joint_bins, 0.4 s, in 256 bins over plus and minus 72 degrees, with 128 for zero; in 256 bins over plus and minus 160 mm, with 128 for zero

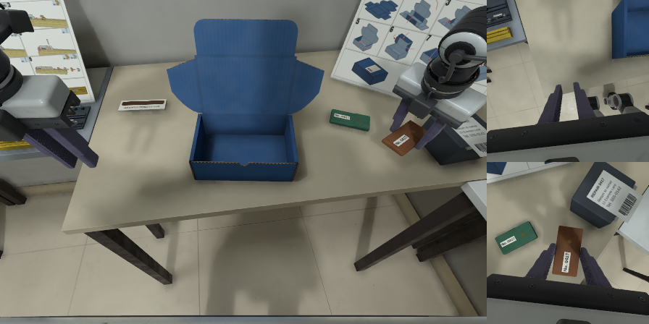R joints 93 58 -99 97 -108 85 96, 522 -385 887, 18 -26 -95, -82 -58 0, 55. L joints 87 68 -75 125 -90 97 58, 394 285 963, 13 0 -99, 3 -100 0, 26. Torso joints 339. Base. Head 0 54. Camera 143 0 1298, 59 0 -81, 0 -100 0

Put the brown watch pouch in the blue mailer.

129 126 129 132 129 130 128 90 128 128 128 128 128 128 128 52 128 128 128 128 128 128
